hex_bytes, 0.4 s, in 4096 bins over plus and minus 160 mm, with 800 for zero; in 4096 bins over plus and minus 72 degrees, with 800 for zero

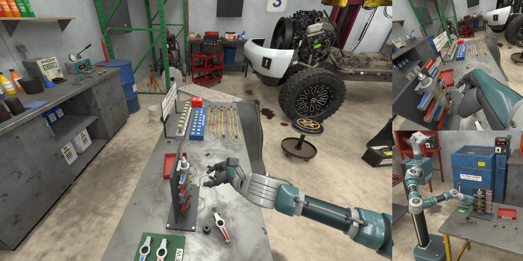R 43 482 429, -74 64 21, 26 -1 96, 26, tips 15 18 124, 15 75 126, 7 43 74, -10 41 66, -21 39 59. Base. Camera 1509, 0 55 84, 100 0 0

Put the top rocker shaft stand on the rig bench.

B6C8828158AF80276CB9E800800800800800800800800800800800800800800800800800800
